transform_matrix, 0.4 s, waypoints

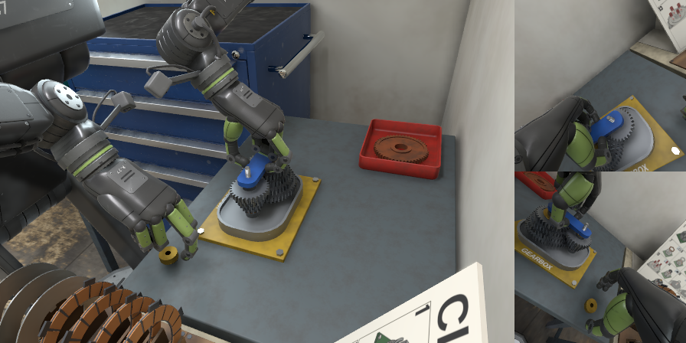R 354 -119 41, -1 0 -100, 100 0 -1, 61, tips 15 10 125, 23 83 126, 6 87 125, -10 40 66, -21 39 59. L 442 30 83, -1 0 -100, -100 -1 1, 15, tips 16 -25 107, 17 -66 108, 6 -45 63, -10 -43 56, -22 -42 51. Base. Camera 653 -393 410, -37 73 -57, 91 40 -8
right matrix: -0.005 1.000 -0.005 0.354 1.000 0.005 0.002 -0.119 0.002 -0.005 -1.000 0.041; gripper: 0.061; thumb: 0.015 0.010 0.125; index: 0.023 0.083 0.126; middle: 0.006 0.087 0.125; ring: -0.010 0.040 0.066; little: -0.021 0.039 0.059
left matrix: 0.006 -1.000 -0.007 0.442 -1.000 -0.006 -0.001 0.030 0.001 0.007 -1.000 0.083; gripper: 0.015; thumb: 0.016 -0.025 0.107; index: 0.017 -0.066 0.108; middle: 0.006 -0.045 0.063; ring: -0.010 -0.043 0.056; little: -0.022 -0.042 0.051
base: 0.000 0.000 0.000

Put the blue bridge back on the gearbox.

right matrix: -0.006 1.000 -0.006 0.354 1.000 0.006 0.002 -0.118 0.002 -0.006 -1.000 0.041; gripper: 0.047; thumb: 0.015 0.021 0.124; index: 0.023 0.076 0.125; middle: 0.006 0.081 0.124; ring: -0.010 0.040 0.064; little: -0.021 0.039 0.058
left matrix: 0.002 -1.000 -0.007 0.441 -1.000 -0.002 0.000 0.031 0.000 0.007 -1.000 0.107; gripper: 0.035; thumb: 0.015 -0.011 0.111; index: 0.015 -0.082 0.112; middle: 0.006 -0.044 0.070; ring: -0.010 -0.041 0.062; little: -0.022 -0.042 0.054
